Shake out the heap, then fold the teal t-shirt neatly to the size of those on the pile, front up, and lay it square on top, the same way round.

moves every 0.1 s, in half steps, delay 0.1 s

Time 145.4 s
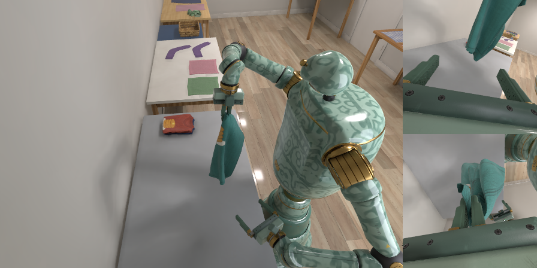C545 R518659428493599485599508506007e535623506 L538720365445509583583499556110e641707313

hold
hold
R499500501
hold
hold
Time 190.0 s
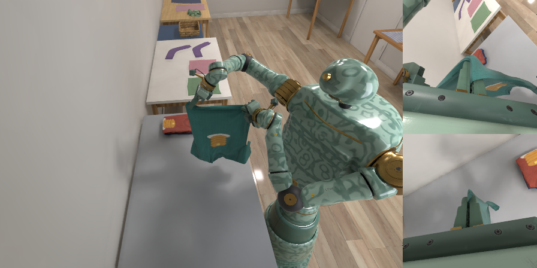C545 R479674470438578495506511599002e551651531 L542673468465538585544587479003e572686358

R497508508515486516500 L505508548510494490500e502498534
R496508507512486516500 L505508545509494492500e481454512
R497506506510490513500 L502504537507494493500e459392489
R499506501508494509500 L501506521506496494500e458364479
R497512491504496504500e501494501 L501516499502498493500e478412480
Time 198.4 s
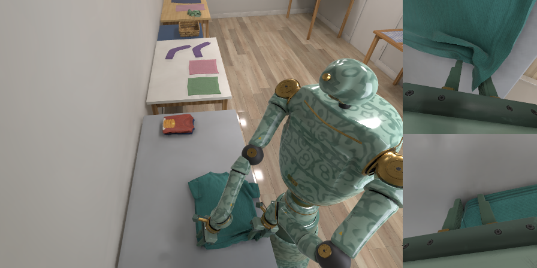C545 R487781356451587488491509599029e548694413 L549781358460590483591541503029e593693310

R505472485 L526482489
R507454485 L522462485
R507444490 L519448485502498496500
R504442502 L512446489507492490500e501460469
R505444509 L509448495514486486500e499456473
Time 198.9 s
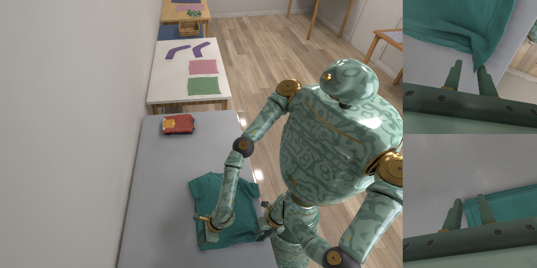C545 R488768354451586488491509599029e535685419 L555769355466593486593536508030e595687303

R505446511 L507448496517484486500
R505448514 L506448497516484488500
R504456516 L504458499512488489500
R501466513 L501468501509492492500
R501482507 L500482500506496494500
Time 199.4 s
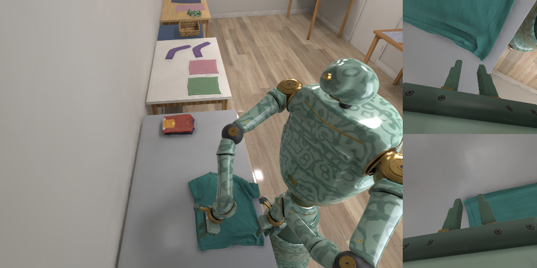C545 R489757357451587488491509599029e525674426 L556759354475597493594526522030e596678297

hold
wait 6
R501500501
hold
hold
hold
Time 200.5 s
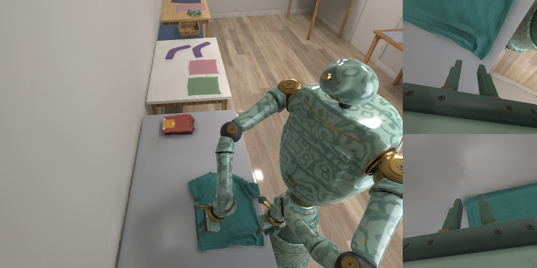C545 R489757357451587488491508599029e525673426 L556758354476597494594524523030e596677297

L501498499500498500500
B500500498
L504500496 B500500496
L506500494499498501500 B499500493
L506500492500496500500 B499500491
L507498490500494500500 B499500489
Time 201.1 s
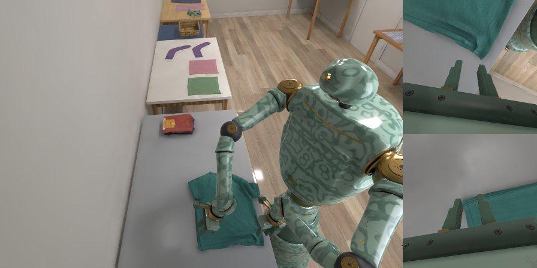C545 R488757359451587489493508599029e525673428 L556758354476597494594525523030e595677296

L509498486500494500500 B499500488
R500500500 L510500485500494500500 B498500486
L512500483500494500500 B498501484
L512500483499494499500 B498501482
L513500482500492500500 B498500480
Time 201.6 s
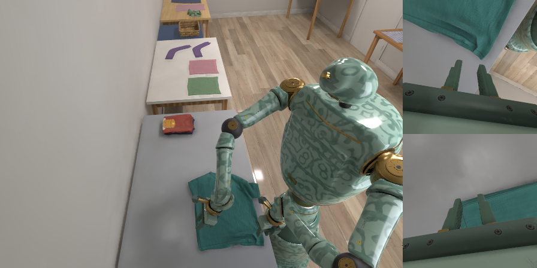C545 R487757367451587492498509600029e527673434 L556758354476597494594524523030e593676295

L513500479500492500500 B498500479
L515498478500492500500 B498500478
L515498478500490500500 B498501478
L516500476500490500500 B498501477
L516500476499490501500 B498500477
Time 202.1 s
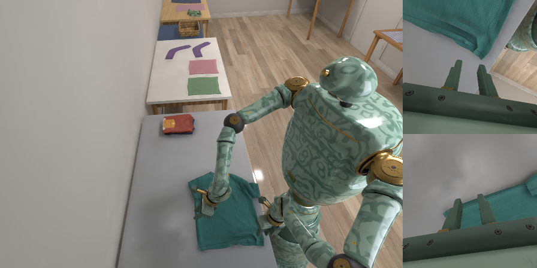C545 R484757380450587496507509599029e531674442 L556758354476597494594524523030e589676294

L516500476500490500500 B497500476
L518500478499492499500 B497500476
L516500476499492499500 B498500476
L516498476500490500500 B498501477
L515500478500490500500 B498501478
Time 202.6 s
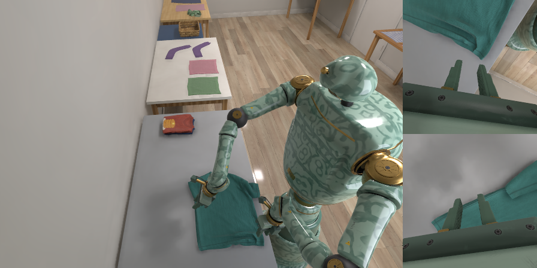C545 R483757392450587500515509598029e535673451 L556758354477597494594524523030e585675294

L515500478500492500500 B498500478
L515498481500492500500 B498500479
L512498483500492500500 B498500481
L510500482500492500500 B498500482
L510500482500494500500 B498501483
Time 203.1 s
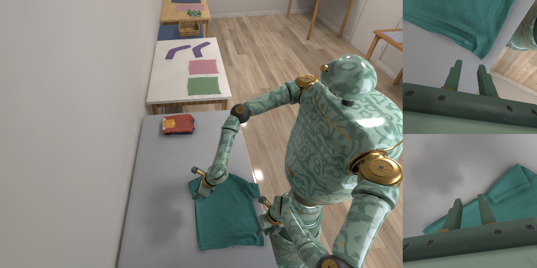C545 R483757404450587504523509597029e539674458 L556758354477597494594524523030e582675293

L510500485500494500500 B498501485
L510500488 B498500487
L509498489500496500500 B499500489
L506498492499496501500 B499500491
L504500493 B499500493
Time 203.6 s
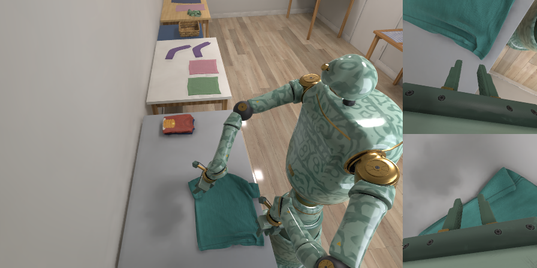C545 R483757411450587507528509596029e542673463 L556758354476597494594524523030e580674293

L504500496500498500500 B500500495
hold
hold
hold
hold
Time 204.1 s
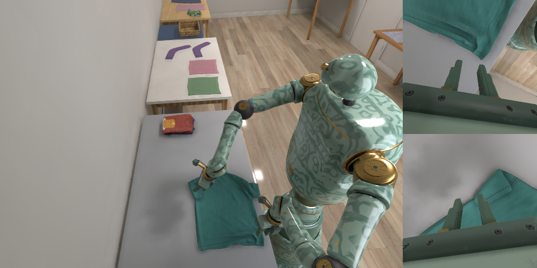C545 R483757413451587507529508595029e543674463 L556758354476597494594524523030e579674293

R514490509499504499500 L501500501
R526482519496510496500 L501504501500502497500
R539474532492516494500 L503506503502502496500
R550470538489520491500 L503508503502504496503
R561468541488524490500 L504508502500504494500
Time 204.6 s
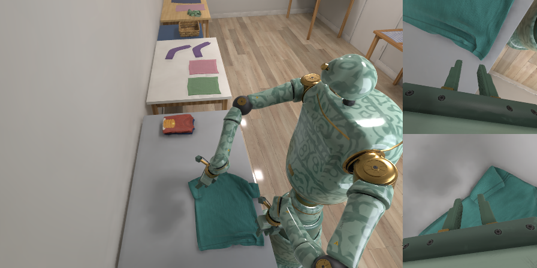C545 R490753418454588507537512592029e540668473 L556759355478597495595522522030e579674293

R565468543486528488500 L506510503500504494500
R567472541486528488500 L504510504502504493500
R570478538488528487500 L504510504502504493500
R570482533486528486500 L503510503500504494500
R570486527485528487500 L504510502500504494503
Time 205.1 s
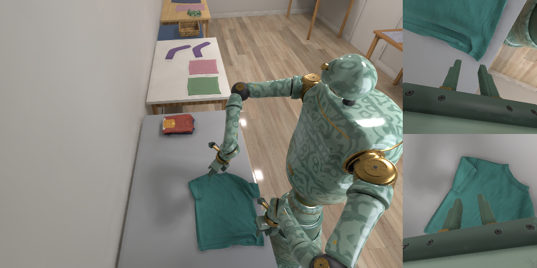C545 R508745428465593506560517578029e541663490 L557762356484599496597517518033e578675295

R570492521486528488500 L504510502500506494500
R569498517488528487503 L506510503502504493500
R568502513490530487500 L506510503502504493500
R568504510493530487500 L503510503502504496500
R568510507495530486500 L503510503502504496500
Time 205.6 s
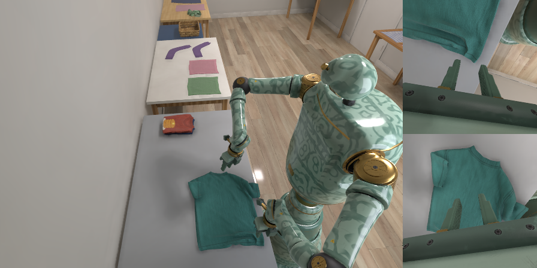C545 R526744433477597503580518557032e544665499 L558765356489599498598511514036e577676296

R568516507495530486503 L504508504502504493503
R566520506495530489500 L504508502502504493500
R568524504495530489500 L504510502500504494500
R569528503496528487500e517544512 L504510502500504494500
R568532502496528487504 L503510503500504494500
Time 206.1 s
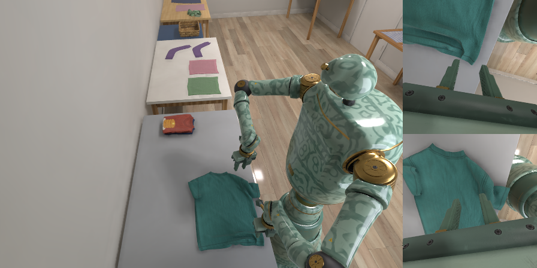C545 R544749435489599503595510531035e548674502 L559768357495600499599505510039e576677297

R564536500495528489500 L504508504500504494500
R557536499495526489500 L506508503502504496500
R547528497495520491500 L503506500502504496500
R534522498497514494500 L503504500
R520512500 L501502501
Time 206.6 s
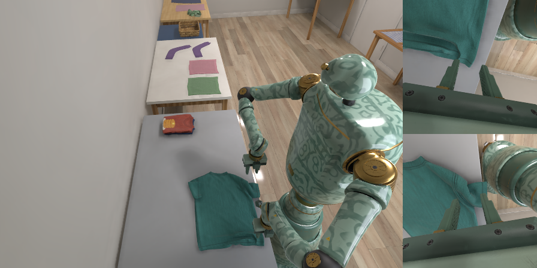C545 R559758435499600500600501509039e552684504 L559770357499600500600501507039e575677298

R506504500499502499500
hold
hold
R506510497501500501500 L500504500
R513522493500500503500 L501508499
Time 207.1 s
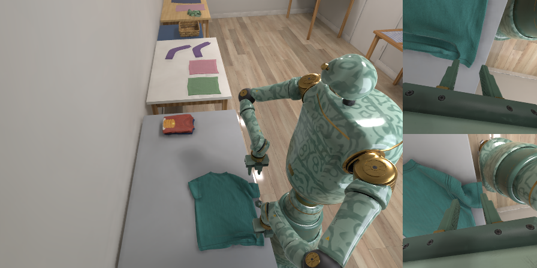C545 R561759435500600500600500506039e553685504 L559770358499600500600501507039e575678298

R517534489498500504500 L501514499500500503500
R519542485500500506503e501520475 L501518499
R520550486501500507500e492514466 L501524499501500504500
R514556489500500508500e498518469 L500528497500500506500
R509556495 L500528497500500506500
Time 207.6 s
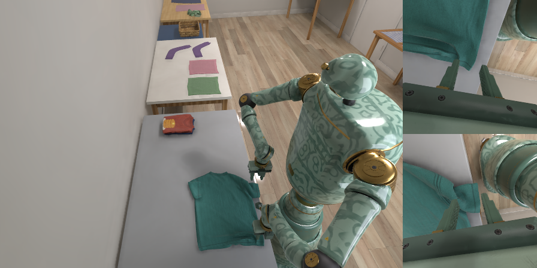C545 R565771432495600500600505506042e553691497 L560776357497600500600503507039e576681299

R504552499 L503526500500500506500
R501544501499500501500 L501524499
R500532500 L501518499500500503500
R500516500 L501510499
hold
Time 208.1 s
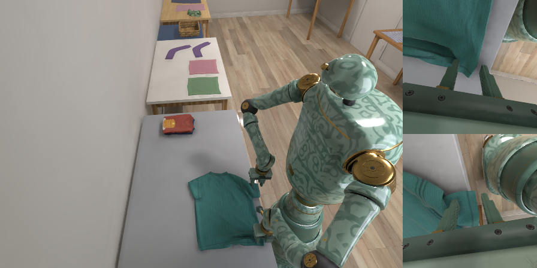C545 R566783431493600499600507506042e556696495 L560782357493600500600507506039e577685300

R500498500
Re493494496 L500498500
hold
hold
hold
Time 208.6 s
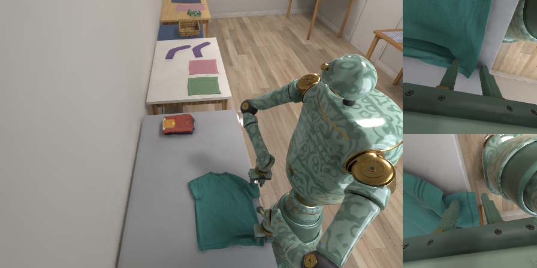C545 R566783431493600499600507506042e556696495 L560782357493600500600507507039e577685300

hold
L500500500
R500502500 L500502500
R500504500
L500502500
R500502500 L500502500
R500504500 L500502500
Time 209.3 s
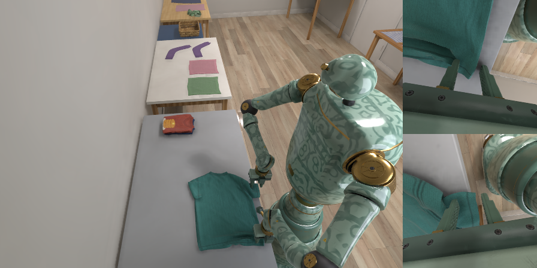C545 R566783431493600499600507506042e556696495 L559783357493600500600507507039e577685300

R500504500500500500491 L500502500500500500493
R497500500 L497502500
R494498500500500500490 L494500500500500500492
R492500500500500500490 L492500500
R492502500500500500490 L493500501500500500490
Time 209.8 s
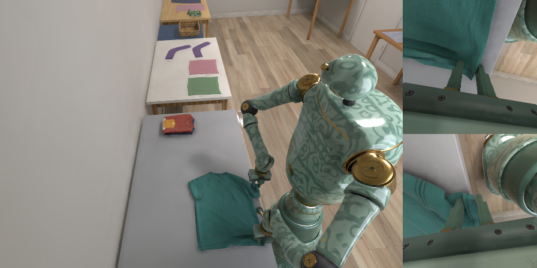C545 R565784431493600499600507506023e556696495 L558783356493600500600507507024e577685301

R492502500500500500490 L494500500500500500490
R492504500500500500494 L494502500500500500493
R492504500 L493502498500500500493
R493502501500500500495 L494502500500500500495
R492502500 L493502501
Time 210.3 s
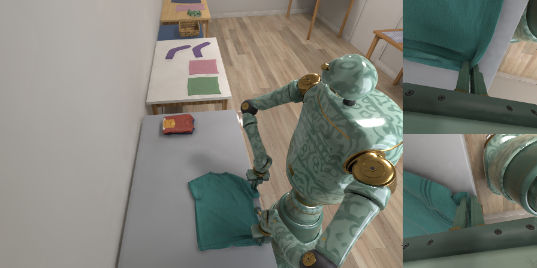C545 R563784431493600499600507506003e555696495 L557783356493600500600507506002e576685301

L494502500
hold
hold
R504494504 L500500500
R510482507 L499498499
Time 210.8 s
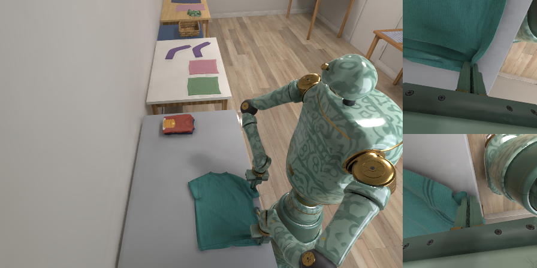C545 R562784431493600499600507506003e555695495 L556783356493600500600507506002e576685301

R515470510 L500494497
R518462513 L501492499
R521458519 L501490499
R522456520 L501488499
R518452516 L500488497
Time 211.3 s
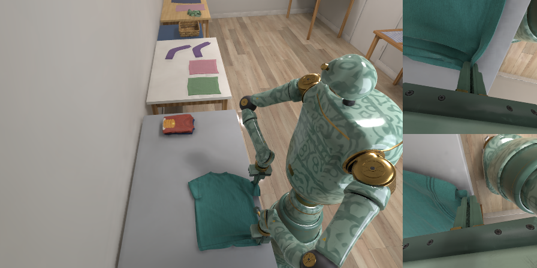C545 R566775435493600499600507506003e554690500 L556781356493600500600507506002e577684300

R508450512 L500488497500500497500
R493450507 L499490499500500494500
R476454501 L497490500500500492500
R463460499 L497492500502500490500
R458466499 L494492500500500492500
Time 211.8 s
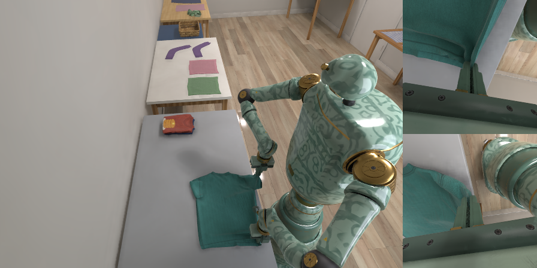C545 R565762436493600499600507506003e551682503 L555778356497600500600503506002e575681300

R455470499 L490492498499500490500
R452474499500500497500 L487492498500500489500
R451478497500500494500 L486492500500500489500
R451482497500500494500 L483490500500500489500
R451484497500500494500 L483490500500500492500
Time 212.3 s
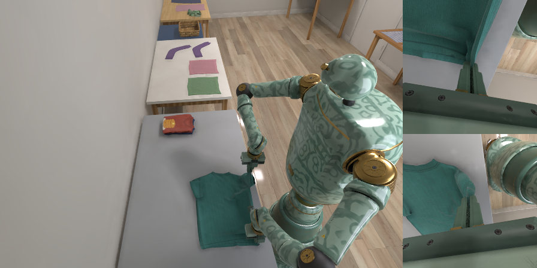C545 R552755436496600500600504506003e549675504 L552776355507600500600493506002e572679302

R456490498500500494500 L484492501500500492500
R465494498502500496500 L489494500500500492500
R475496499 L490494498500500494500
R486498500 L494496500
hold
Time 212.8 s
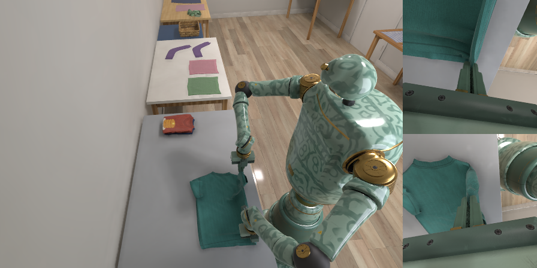C545 R542753435500600500600500506003e548673503 L549775355514599501599486506002e570678304

hold
hold
hold
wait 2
R493502498 L499500499
R482506498 L496500498
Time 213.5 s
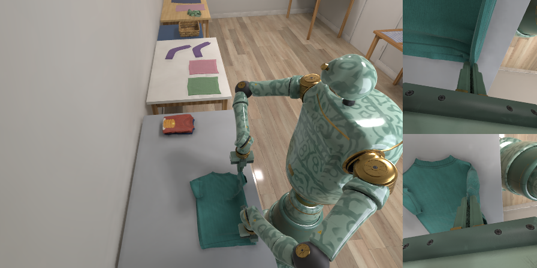C545 R541753435499600500600501506003e548673503 L549775355514599501599486506002e570678304

R470510498 L492500500
R463514499 L490500501
R460518499 L489500500
R458520499 L487500498
R456524498 L486502500
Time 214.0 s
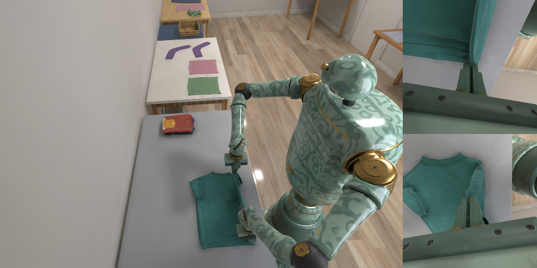C545 R532757435500600500600500506003e547675500 L546775355514599501599486506002e569678305

R456526498500500500500 L486502500
R462526498499500496500 L489502500500500494500
R465528498499500493500 L490502498502500487500
R465530498500500492500 L490504498500500483500
R468532498502500490500 L489506500500500480500
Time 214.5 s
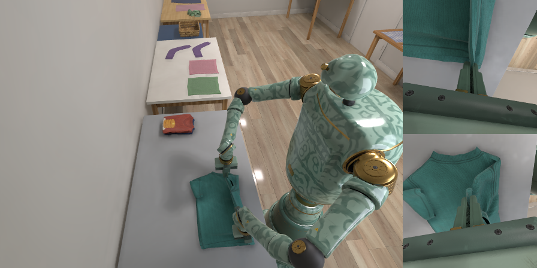C545 R521765434504600500600496506003e546679493 L542776355520598501598480506002e567679308

R470534498500500489500 L489506500500500480500
R472536499500500489500 L492508500500500480500
R475536499502500490500 L493508498500500483500
R477532499502500493500 L492506500502500484500
R483526500500500494500 L493504501502500487500
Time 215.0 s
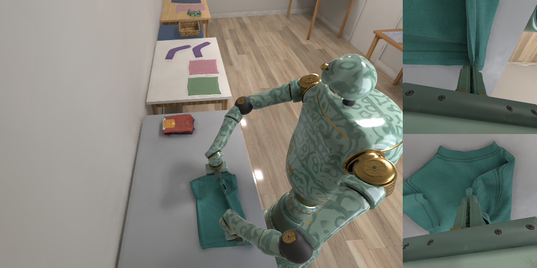C545 R513775433515599501599485506003e546685480 L539778354538592503592462506002e563683317

R486520500500500494500 L497504500500500492500
L500502500499500496500
hold
hold
hold
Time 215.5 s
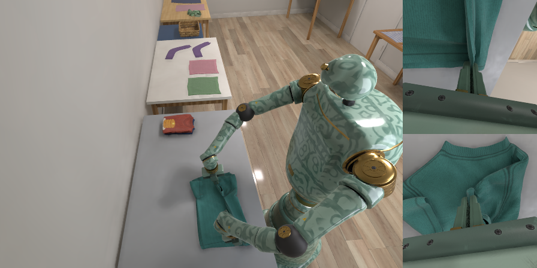C545 R511778433517598501598482506003e547687476 L539779354542591503591458506002e562685319

hold
hold
L499500499
hold
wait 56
R504504502 L496502498
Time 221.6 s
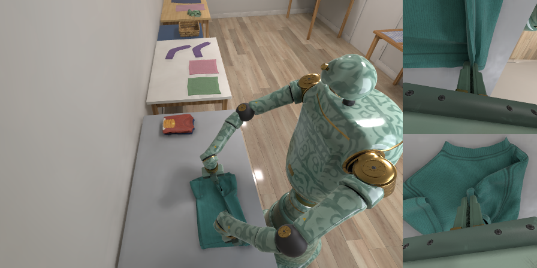C545 R511778433517598501598483506003e547687476 L538779354542591502591458506002e562685319

R508508500 L492504500
R510508502 L489504500
R510508502 L490504498
hold
L499500501
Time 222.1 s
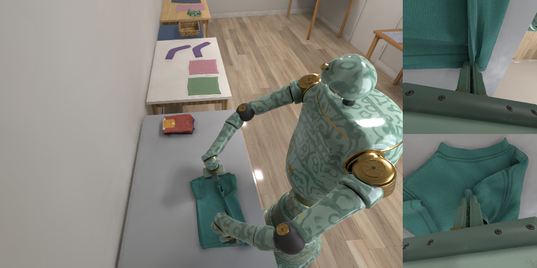C545 R513780434517598501598483506003e548688476 L536780354542591502591458506002e562686322

hold
hold
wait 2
R501500501500500500522 L501500499501500499523
hold
L501500501500500500500
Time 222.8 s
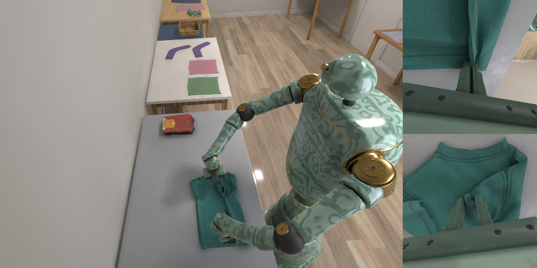C545 R513780434517598501598483506025e548688477 L536780354542591503590458506025e562686322

hold
R496498498500500503500 L497498500
R486498497500500506500 L487498498500500503500
R475498497500500508500 L473498498498500507500
R462496498498500513500 L463496496498500510500
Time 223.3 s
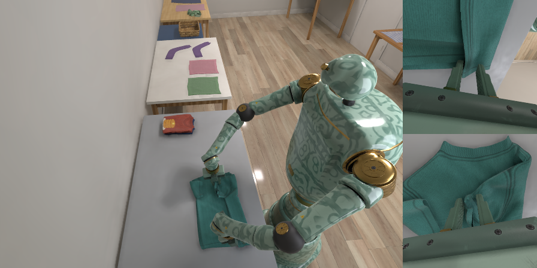C545 R510780433514599501599486506025e547688475 L533780354540592502591460506025e561686323

R456492498498500518500 L455492496498500513500e491488511
R458488499498500521500 L451488497500500514500e488486511
R467484501500500520503 L455486499500500517503
R479484501500500514500 L465486501499500523500
R486480502500500511504 L470482501499500525504
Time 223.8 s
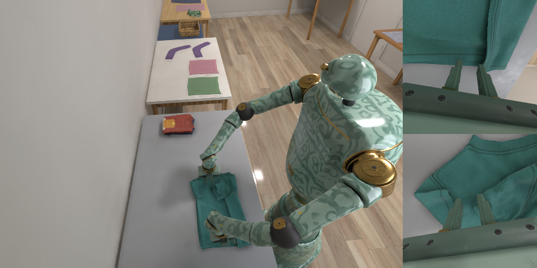C545 R500777433498600500600502506028e547686477 L521777353526597502596474506028e559683323

R490476504500498511500 L474480502499500525500
R490468507500500511503 L474476502498500524503
R491464505498500510500 L473472501498500524500
R493462507498500510503 L476470501498500524503
R494460508498500510500 L477470499499500523500
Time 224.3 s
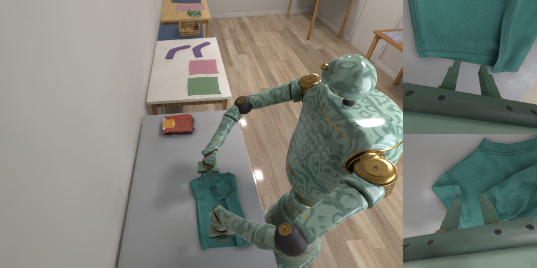C545 R497768434488599499599512506038e545680485 L514770354503600500600497506038e560676316

R497466506500500508500 L482472501500500520500
R497472506500500506500 L487478501500500514500
R498482504500500503500 L492486500500500508500
hold
R503498500500500500503
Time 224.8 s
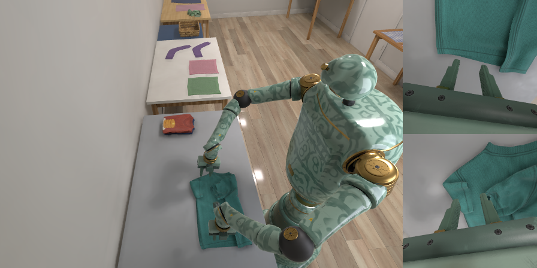C545 R496762436483598499598517506038e544676489 L510765354492600500599508506038e561673313

hold
L501498501
hold
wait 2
B501500500
B505500500
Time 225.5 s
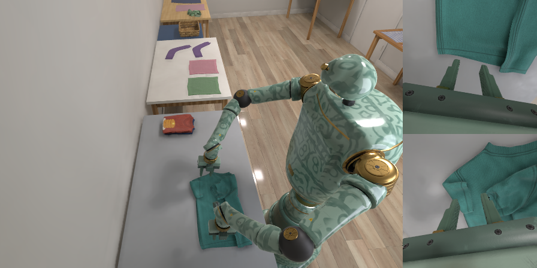C545 R497762436483599499598517506041e544676489 L510765354492600500599508506038e561673313

R500500500 L500500500 B510500500
B515500500
B518499500
B521499500
B522500501
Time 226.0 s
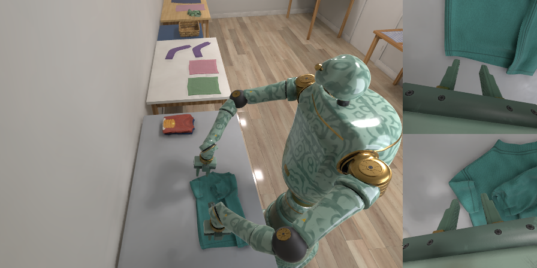C545 R489762435483599499598517506041e536676489 L503765353492600500599508506038e553673312

B522500501
B520499500
B518499500
B514500500
B510500500
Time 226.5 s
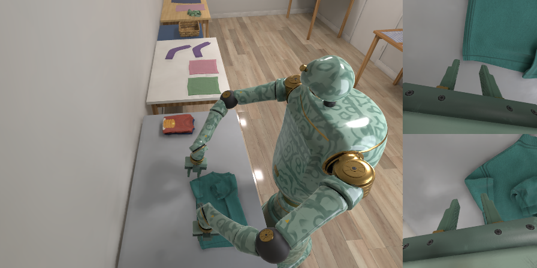C545 R478762435483599499598517507041e526676488 L492765353492600500599508507038e543673312

hold
hold
hold
hold
hold
